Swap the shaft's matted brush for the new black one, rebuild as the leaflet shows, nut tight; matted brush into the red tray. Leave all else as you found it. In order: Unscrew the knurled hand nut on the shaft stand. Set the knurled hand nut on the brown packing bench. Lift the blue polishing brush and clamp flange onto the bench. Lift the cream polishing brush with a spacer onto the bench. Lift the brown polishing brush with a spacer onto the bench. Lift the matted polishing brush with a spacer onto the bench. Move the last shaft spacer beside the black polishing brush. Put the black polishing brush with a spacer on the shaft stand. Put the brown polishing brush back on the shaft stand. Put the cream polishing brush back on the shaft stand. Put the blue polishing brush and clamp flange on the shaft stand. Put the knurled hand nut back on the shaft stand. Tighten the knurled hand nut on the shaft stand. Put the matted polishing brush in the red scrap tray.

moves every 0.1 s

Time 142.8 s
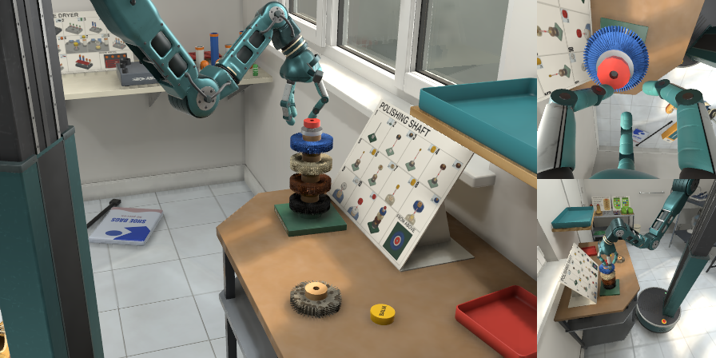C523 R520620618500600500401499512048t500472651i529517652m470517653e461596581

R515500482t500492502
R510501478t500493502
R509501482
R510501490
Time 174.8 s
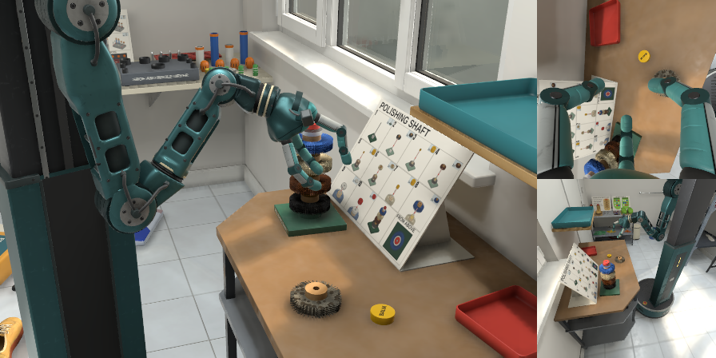C523 R527615520557582493419557509067t500458653i536521653m464521653e439621500

R500523500e499522500
R500521500e501522500
R500521500e500522500
R500521500e500521500
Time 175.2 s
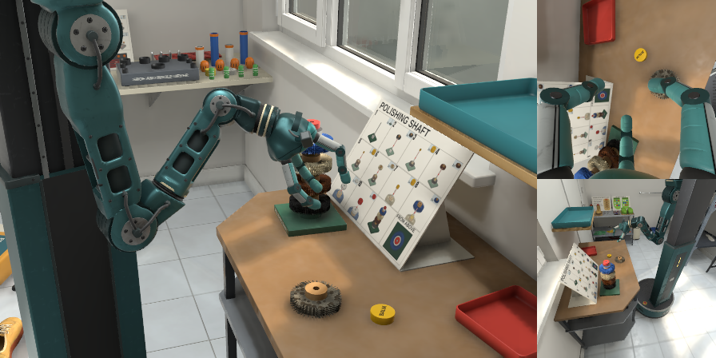C523 R527623520557582493419557510067t500458653i536521653m464521653e439630499

R500520500e500521500
R500520499e501521501
R500521500e500522500
R500521500e500522500
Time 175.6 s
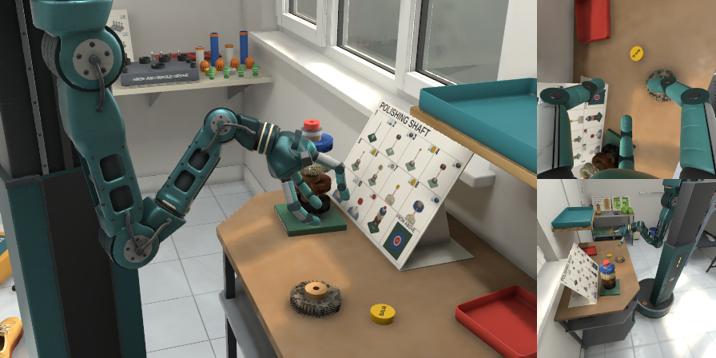C523 R528633519557582493419557510067t500458653i536521653m464521653e439639499

R500522500e500522500
R500521500e501522501
R500522500e500522500
R500522500e499522500
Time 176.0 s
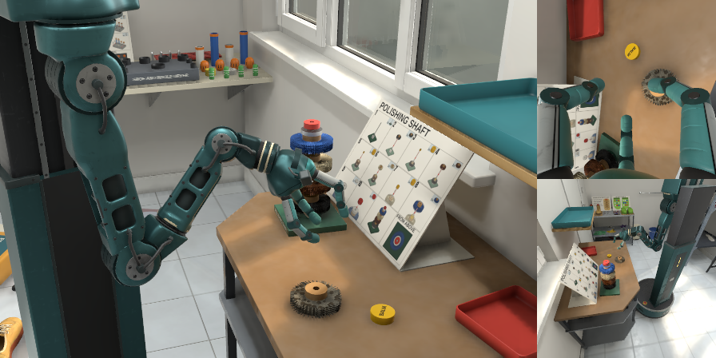C523 R528642519557582493419557510067t500458653i536521653m464521653e439648500

R500522500e500522500
R500521500e500522500
R500521500e500521500
R500521500e500521500
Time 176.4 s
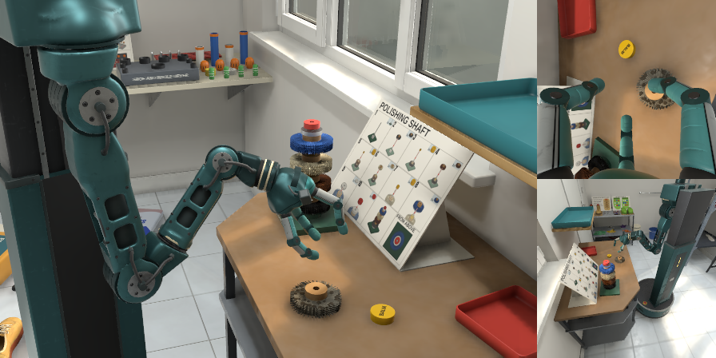C523 R528651519557582493419557510067t500458653i536521653m464521653e439657499

R500521500e500521500
R500521500e500521500
R500521500e500521500
R500521500e500521500
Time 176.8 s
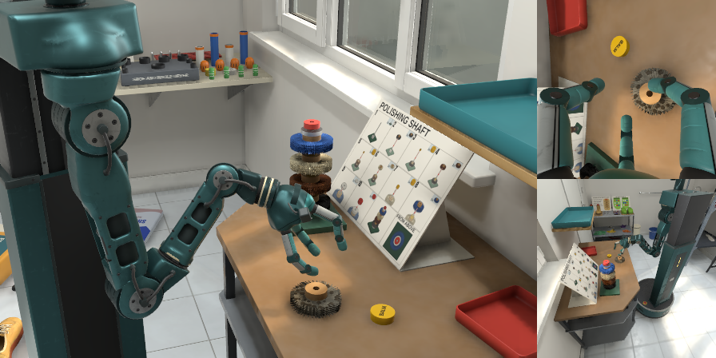C523 R528660520557582493419557510067t500458653i536521653m464521653e439666499

R500520500e500521500
R500520500e500521500
R500518500e502521501
R500515500e505521503
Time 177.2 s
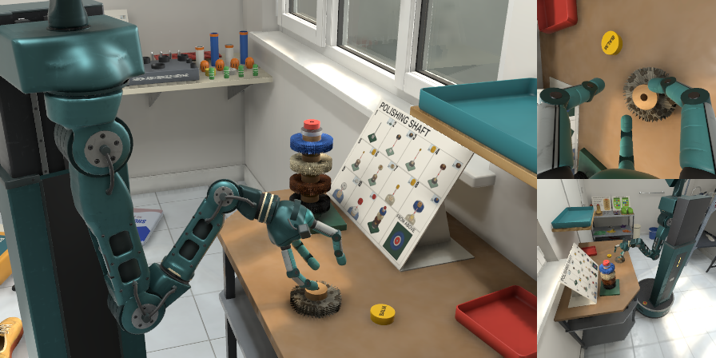C523 R528668520557582493419557510067t500458653i536521653m464521653e439675500

R500510500e504515502
R500505500e501507501
hold
hold
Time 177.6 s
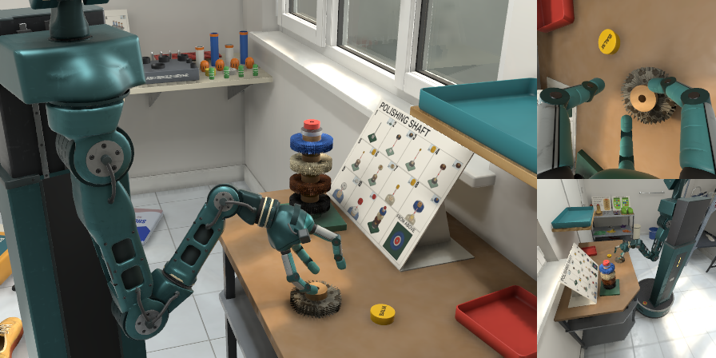C523 R528669520557582493419557510067t500458653i536521653m464521653e440678500

R500505499
R500510499t500503500i497498500m503498500
R500513499t500509500i492496500m508495500
R500513499500501500500t500513500i489494500m511494500
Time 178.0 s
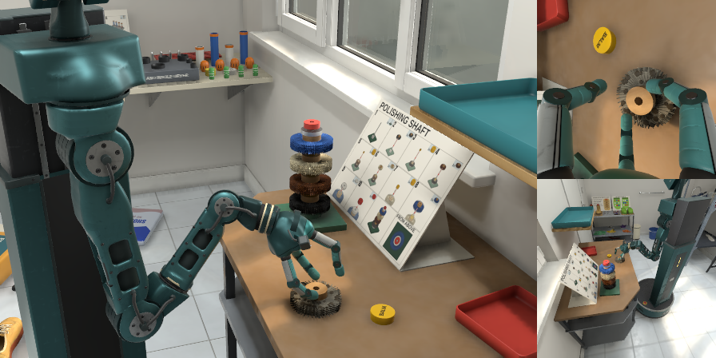C523 R528673519557582493419557510057t500463653i532519653m468518653e438679499

R500511499t500513500i489494500m511494500
R500509500t500503499i497498499m504498499
Rt500504497i492495496m509495496
Rt500507496i485491493m516491493
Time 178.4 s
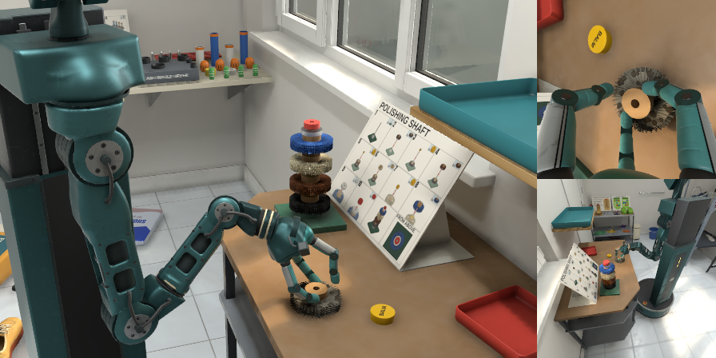C523 R528676519557582493419557510047t500471652i529517653m471517653e436679498

R500502500t500512495i480489491m520488491
Rt500509497i481489492
Rm519489492
Rt500501500
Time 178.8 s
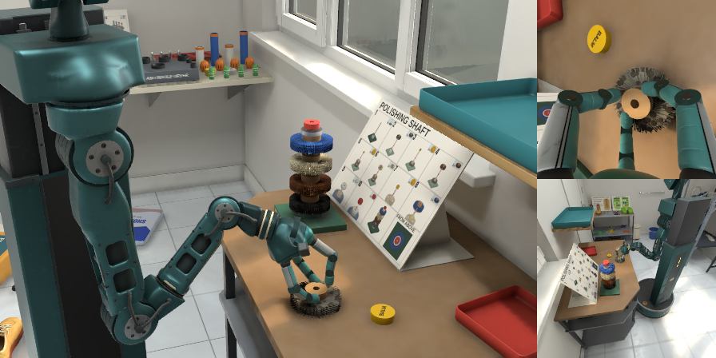C523 R528676519557582493419557510038t500482647i528516652m472516652e436679498

hold
R500502500t500499500
hold
R500501500
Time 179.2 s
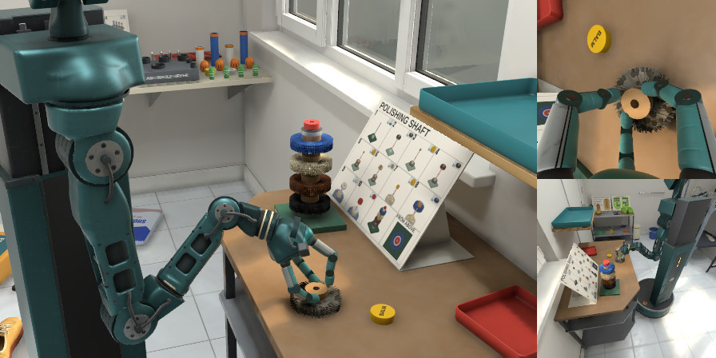C523 R528676519557582493419557510038t500482647i528516652m472516652e435679498

R501496500
R500489500
R500478500
R500472500
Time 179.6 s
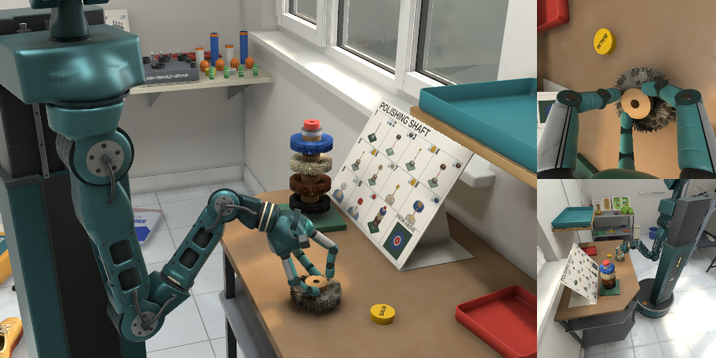C523 R528670519557582493419557510039t500482647i528516652m472516652e438679499

R500475500
R500483500
R500491500
hold
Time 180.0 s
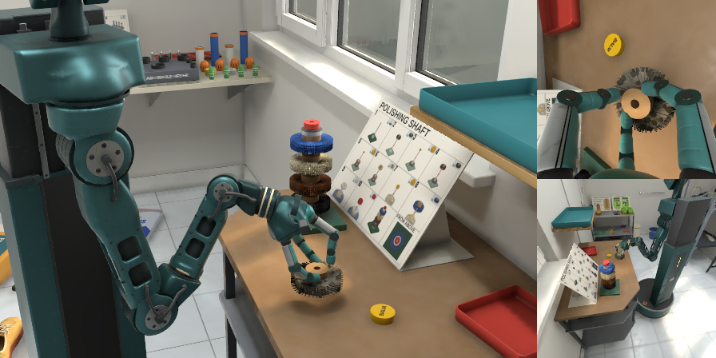C523 R528664519557582493419557510039t500482647i528516652m472516652e444678503

hold
hold
hold
hold
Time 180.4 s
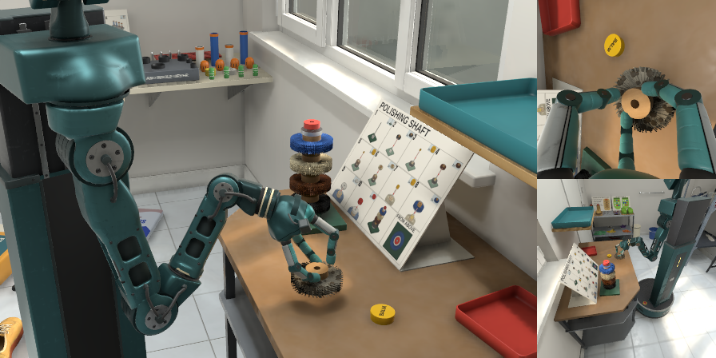C523 R528664519557582493419557510039t500482647i528516652m472516652e444678503

R501499500
hold
hold
hold
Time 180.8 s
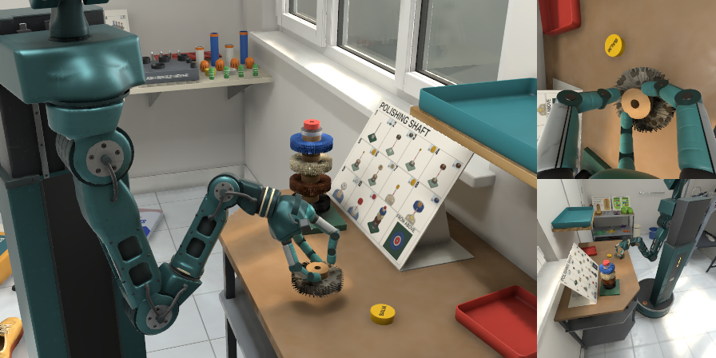C523 R528664519557582493419557510039t500482647i528516652m472516652e445677503

hold
hold
hold
hold
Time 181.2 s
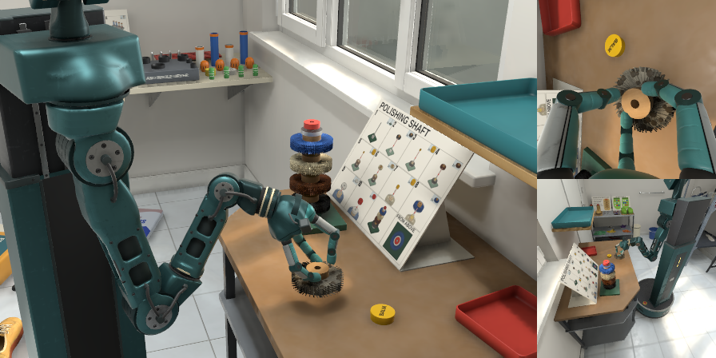C523 R528664519557582493419557510039t500482647i528516652m472516652e445677503

hold
hold
hold
hold
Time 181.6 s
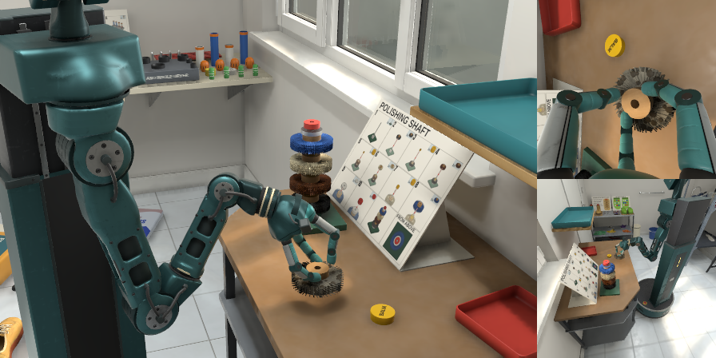C523 R528664519557582493419557510039t500482647i528516652m472516652e445677503

hold
hold
hold
hold
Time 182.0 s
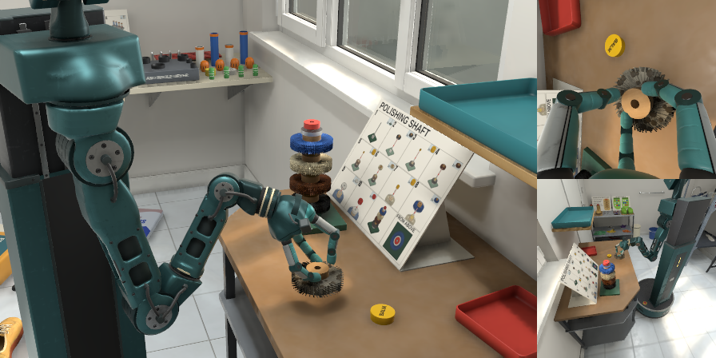C523 R528664519557582493419557510039t500482647i528516652m472516652e445677503

hold
hold
hold
R506500498
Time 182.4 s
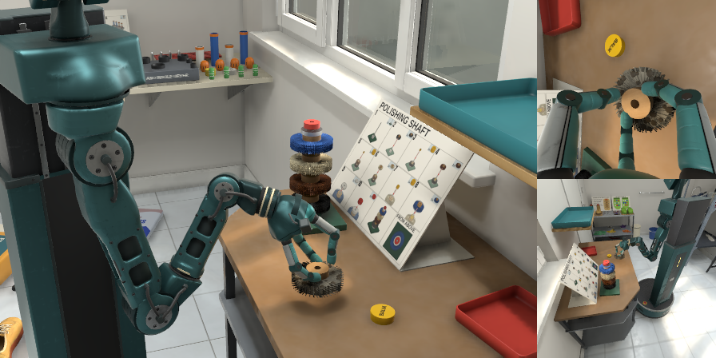C523 R528664519557582493419557510039t500482647i528516652m472516652e445677503

R514500496
R527500492500502500500
R539499489500503500500
R548499486500503500500
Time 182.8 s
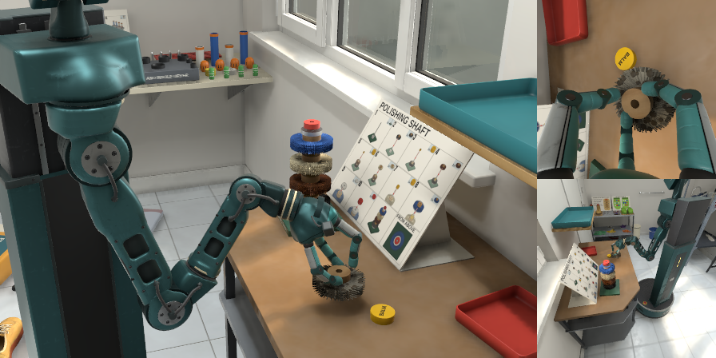C523 R541664515556582491419557512038t500482647i528516652m472516652e451676504

R551499485500503499500
R553499485500503499500
R553499485500503499500
R553499484500504500500
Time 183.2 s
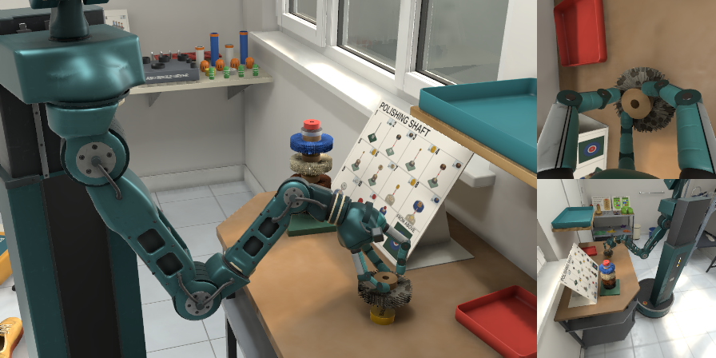C523 R563664509556582489419557516038t500482647i528516652m472516652e466670505

R553499485500504500500
R554499485500503499500
R554499485500503499500
R553499484500503499500
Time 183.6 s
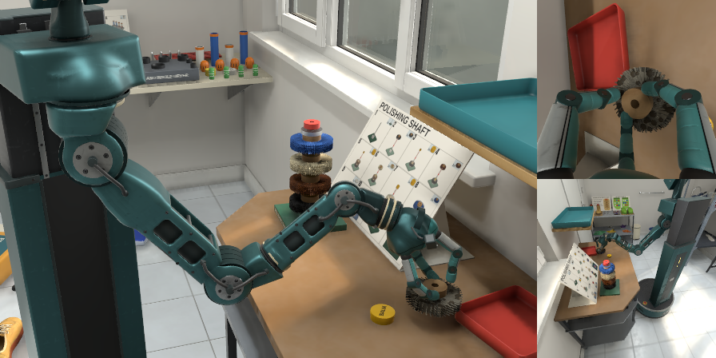C523 R585664503555583486420556520038t500482647i528516652m472516652e481661504

R553498485499503499500
R550499486500503499500
R544498488500503499500
R532499491500502499500
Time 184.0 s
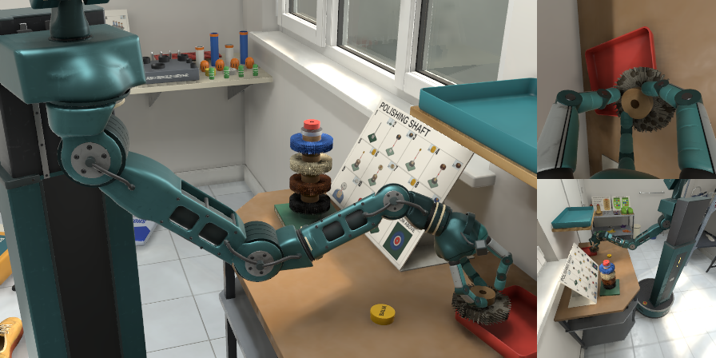C523 R605664497554582483421557523038t500481647i528516652m472516652e496647503

R520499495
R509499498
R503499500500500499500
hold
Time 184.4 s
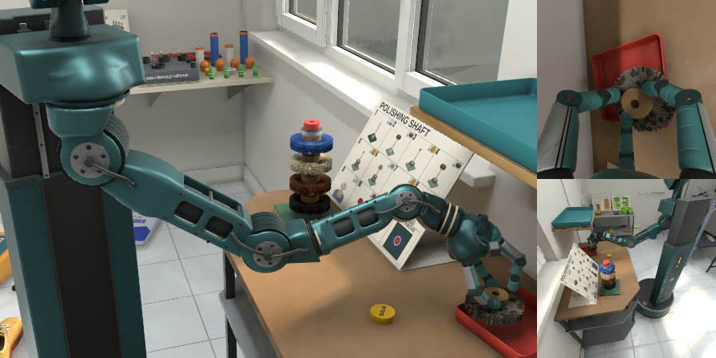C523 R609664496554582483421557524038t500482647i528516652m472516652e500642502

hold
hold
hold
hold
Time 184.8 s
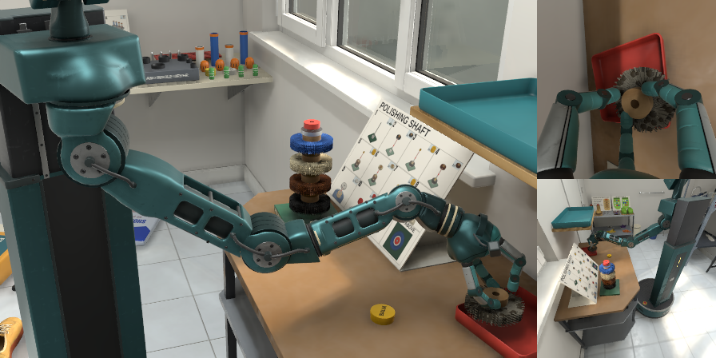C523 R609664496555582483422557524038t500482647i528516652m472516652e499643502

hold
hold
hold
hold
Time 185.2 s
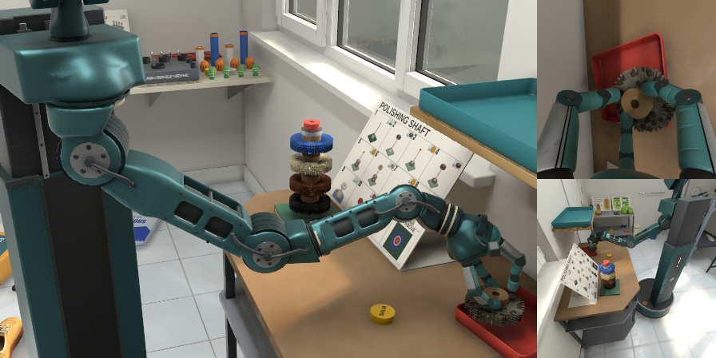C523 R609664496555582483422557524038t500482647i528516652m472516652e499643502

hold
hold
hold
hold
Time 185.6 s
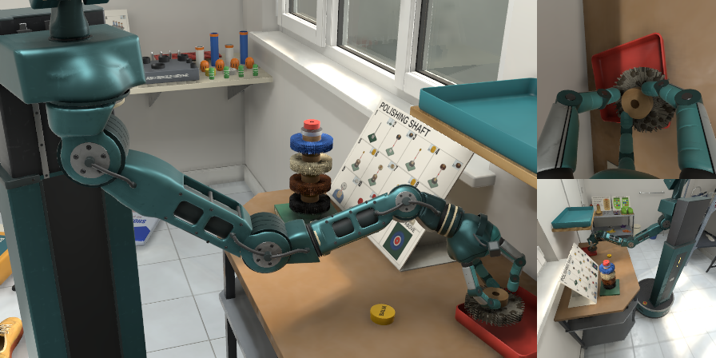C523 R609664496555582483422557524038t500482647i528516652m472516652e499643502

hold
hold
hold
R503499500
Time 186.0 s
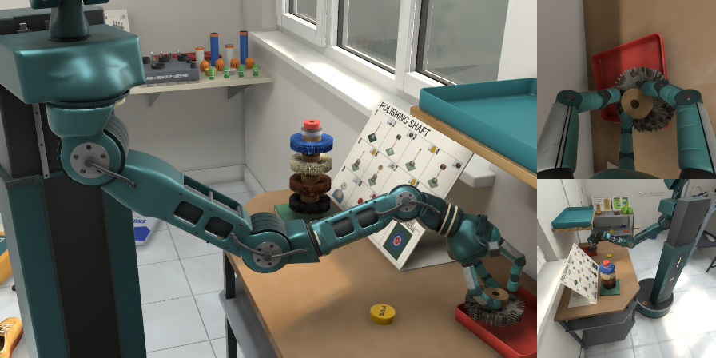C523 R609664496555582483422557524038t500482647i528516652m472516652e499643502

R508499500
R514499501
R518499501
R516498501
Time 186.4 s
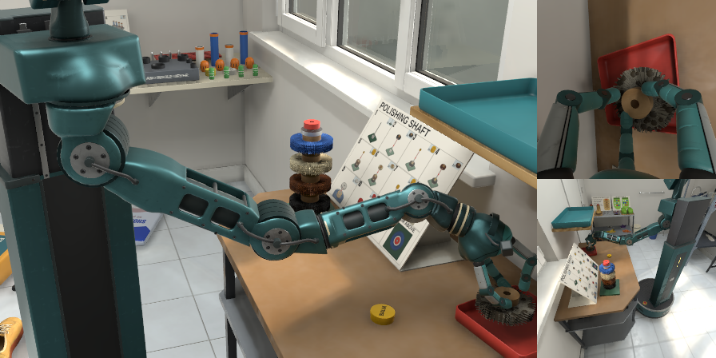C523 R615664496555582483421557524038t500482647i528516652m472516652e504636503

R511499500
R505500500
hold
hold
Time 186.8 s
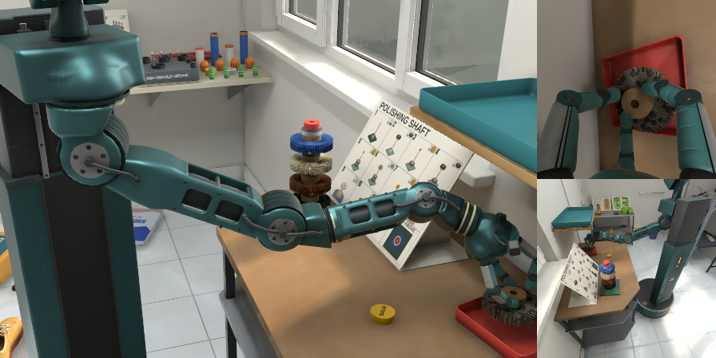C523 R617664496555582483422557524038t500482647i528516652m472516652e506631503

hold
hold
hold
hold
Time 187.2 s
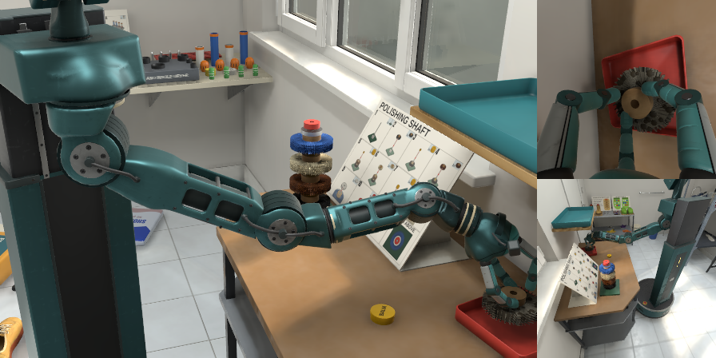C523 R617664496555582483422557524038t500482647i528516652m472516652e506632503

hold
hold
hold
hold
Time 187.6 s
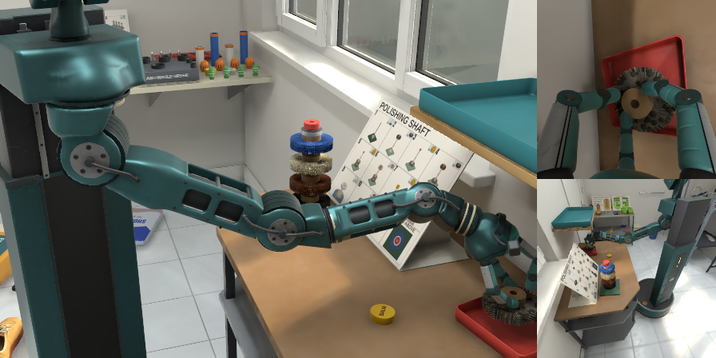C523 R617664496555582483422557524038t500482647i528516652m472516652e506632503

hold
hold
hold
hold
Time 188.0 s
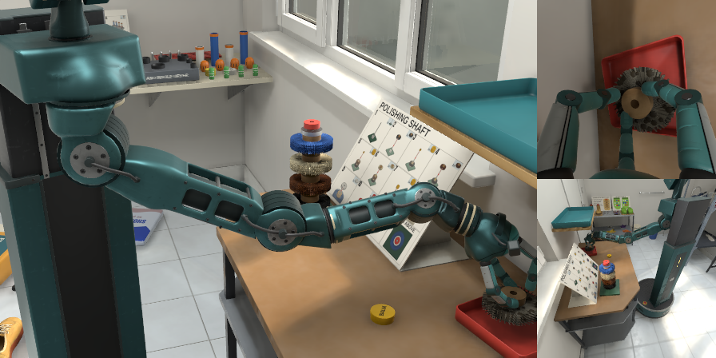C523 R617664496555582483422557524038t500482647i528516652m472516652e506632503

hold
R500504501
R501509501
R501516501
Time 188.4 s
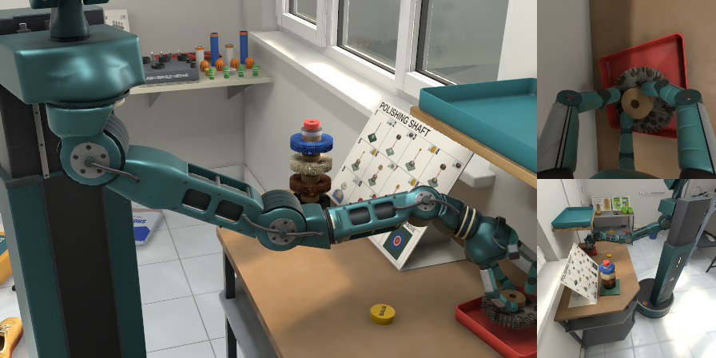C523 R617666497555582483422557524038t500482647i528516652m472516652e506631503

R501519500
R500519500
R500515500
R500510500
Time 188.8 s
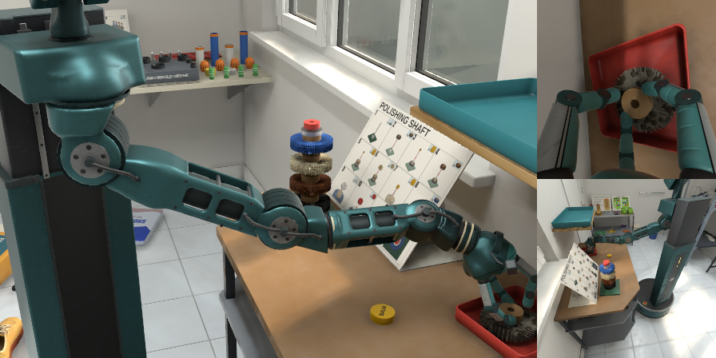C523 R617673497555582483422557524038t500482647i528516652m472516652e506631503

R500506500
R500503500t500495502i487493495m513493495
Rt500486504i498499499m502499499
Rt500481505i505503501m495503501
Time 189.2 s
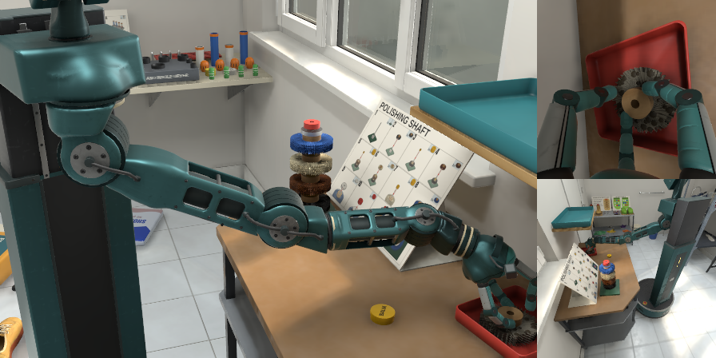C523 R617675497555582483422557524046t500473650i529517652m471517652e507630503

Rt500484503i506503500m494504500
Ri506503500m494504500
Rm494503500
hold
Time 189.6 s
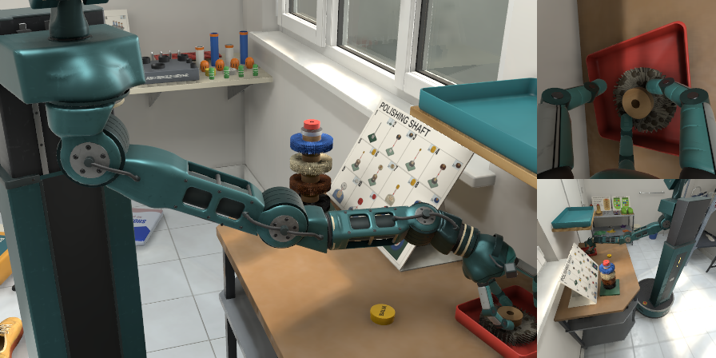C523 R617675497555582483422557524062t500461652i534520652m466519652e507630503

Ri502501501m496502501
hold
hold
R500496500
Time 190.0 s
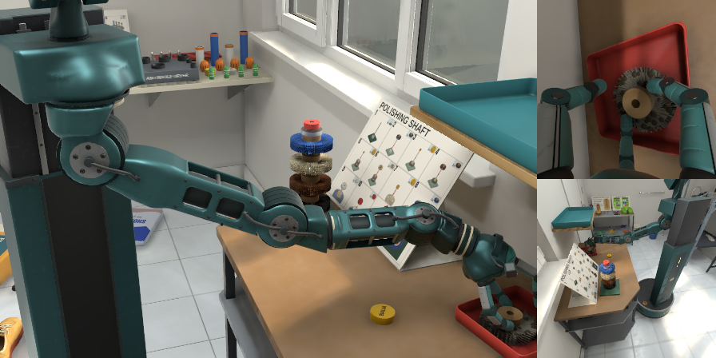C523 R617675497555582483422557524063t500461652i535520652m465520652e507630503

R500490500i501500501
R498481500i499500500m499500500
R495474500t500496500i502501500m499501500
R487470501t500491500i507504499m494503499
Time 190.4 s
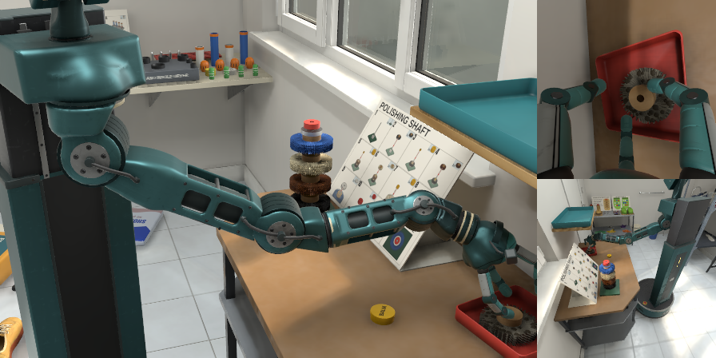C523 R616668497555582483422557524065t500460652i535520653m463521653e505633503

R478469502t500487500i511506500m490506500
R469470503
R464471503m495503500
R465474503
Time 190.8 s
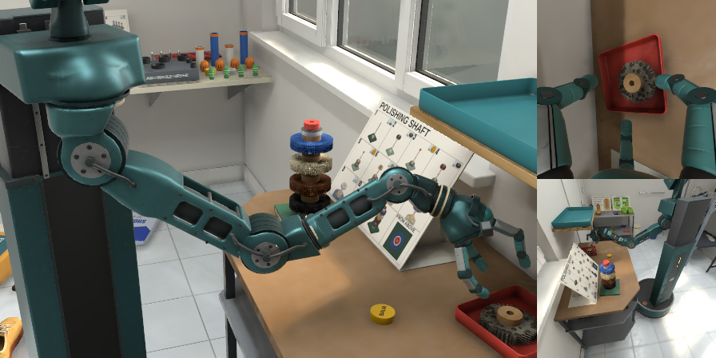C523 R603654498555582483422558523089t500447652i545526653m454526653e499643503

R469477502
R478483501
R487490500
R495496500
